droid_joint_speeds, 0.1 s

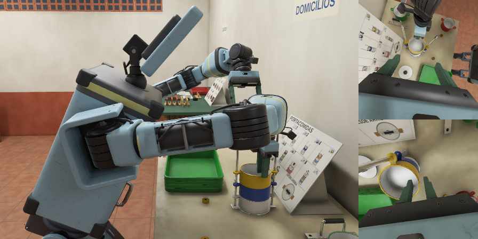R joints 129 20 -102 88 102 -83 62, 530 -67 167, 0 0 -100, 7 -100 0, 28. L joints 132 38 -77 89 120 -86 -32, 518 112 372, 1 -53 -85, -100 -1 0, 90. Torso joints 409. Base. Camera 189 -928 580, 7 97 -25, 100 -7 0

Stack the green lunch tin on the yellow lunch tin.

[0.13, 0.05, 0.06, -0.01, 0.11, -0.13, -0.06, 0.75, 0.01, -0.01, 0.00, -0.01, 0.00, 0.00, 0.00, 0.18, -0.001, 0.000, 0.000, 0.00]
